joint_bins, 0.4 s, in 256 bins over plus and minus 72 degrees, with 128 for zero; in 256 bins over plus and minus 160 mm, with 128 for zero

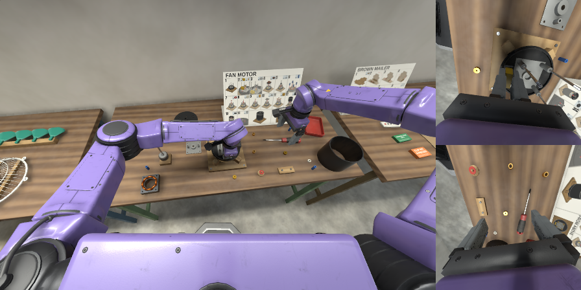R joints 123 46 38 95 92 74 -93, 531 -302 171, -1 0 -100, 97 26 -1, 94. L joints 79 10 82 88 42 100 147, 463 -37 99, 11 7 -99, 99 11 12, 15. Torso joints 832. Base. Head 0 57. Camera 120 1 714, 54 0 -84, 0 -100 0

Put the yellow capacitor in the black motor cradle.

128 128 128 128 128 128 128 255 124 132 134 123 138 125 119 0 128 128 128 128 128 128
